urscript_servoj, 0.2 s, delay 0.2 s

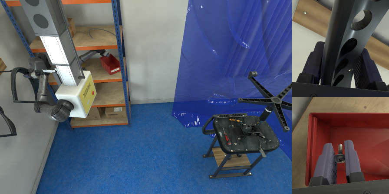R joints 65 42 88 119 122 86 -27, -43 -739 443, -28 -55 -79, -81 57 -11, 15. L joints 61 -22 -56 87 -37 -98 73, 551 -171 569, 98 15 -10, -17 92 -35, 44. Torso joints 372. Base. Camera -691 1005 1585, 8 -69 -72, -99 -11 -1
servoj([1.1259, 0.7397, 1.5415, 2.0745, 2.1368, 1.4994, -0.4683]) # right
rq_move(213) # right
servoj([1.0593, -0.3827, -0.9805, 1.5220, -0.6379, -1.7082, 1.2806]) # left
rq_move(135) # left
set_torso([0.372])
set_base([0.000, 0.000, 0.0000])

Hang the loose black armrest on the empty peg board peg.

servoj([1.1254, 0.7998, 1.5693, 2.0475, 2.1428, 1.4896, -0.4680]) # right
rq_move(223) # right
servoj([1.2744, -0.4079, -1.0820, 1.3401, -0.3927, -1.6904, 1.3024]) # left
rq_move(161) # left
set_base([0.000, 0.000, 0.0001])
